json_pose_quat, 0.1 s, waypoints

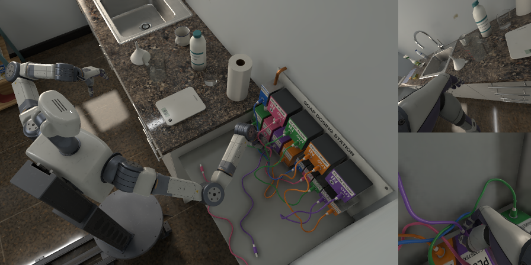R 566 -639 45, 16 -88 -44, 36 47 -81, 1, tips 14 36 124, 16 59 125, 7 45 63, -10 43 56, -22 42 51. L 401 200 272, 0 0 -100, -100 0 0, 96, tips 15 12 123, 21 -106 124, 4 -106 125, -13 -107 122, -28 -104 102. Base. Camera -152 -688 1375, 42 26 -87, 47 -88 -4
{"right": {"position": [0.566, -0.639, 0.045], "rotation": [0.166, 0.115, 0.840, -0.503], "gripper": 0.001, "thumb": [0.014, 0.036, 0.124], "index": [0.016, 0.059, 0.125], "middle": [0.007, 0.045, 0.063], "ring": [-0.010, 0.043, 0.056], "little": [-0.022, 0.042, 0.051]}, "left": {"position": [0.401, 0.200, 0.272], "rotation": [0.001, 0.708, -0.707, 0.000], "gripper": 0.096, "thumb": [0.015, 0.012, 0.123], "index": [0.021, -0.106, 0.124], "middle": [0.004, -0.106, 0.125], "ring": [-0.013, -0.107, 0.122], "little": [-0.028, -0.104, 0.102]}, "base": [0.000, 0.000, 0.000]}

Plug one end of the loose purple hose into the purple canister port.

{"right": {"position": [0.566, -0.639, 0.039], "rotation": [0.162, 0.109, 0.838, -0.509], "gripper": 0.000, "thumb": [0.018, 0.059, 0.114], "index": [0.020, 0.034, 0.114], "little": [-0.021, 0.041, 0.051]}, "left": {"position": [0.402, 0.198, 0.272], "rotation": [0.001, 0.707, -0.707, 0.000]}}
